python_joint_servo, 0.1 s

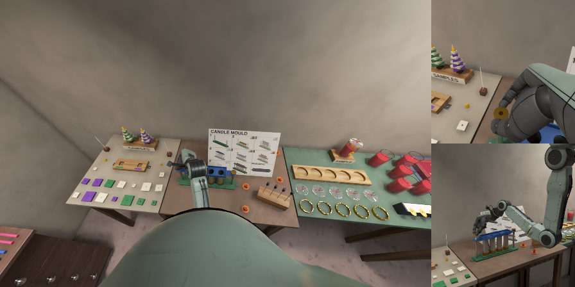R joints -2 -3 120 14 -72 30, 575 112 198, 14 53 -84, 96 -27 0, 12, tips 20 34 148, 21 76 150, 8 54 76, -13 51 67. Torso joints 748. Base. Camera 105 -13 923, 62 -11 -78, -17 -99 0
arm.servo_j([-0.027, -0.044, 2.102, 0.253, -1.261, 0.525])
arm.gripper.move(0.012)
arm.move_thumb(0.020, 0.034, 0.148)
arm.move_index(0.021, 0.076, 0.150)
arm.move_middle(0.008, 0.054, 0.076)
arm.move_ring(-0.013, 0.051, 0.067)
torso.move(0.748)
base.move(0.000, 0.000, 0.000)

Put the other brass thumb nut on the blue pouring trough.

arm.servo_j([-0.029, -0.052, 2.075, 0.255, -1.226, 0.517])
arm.gripper.move(0.000)
arm.move_thumb(0.022, 0.046, 0.145)
arm.move_index(0.023, 0.065, 0.147)
arm.move_middle(0.008, 0.054, 0.075)
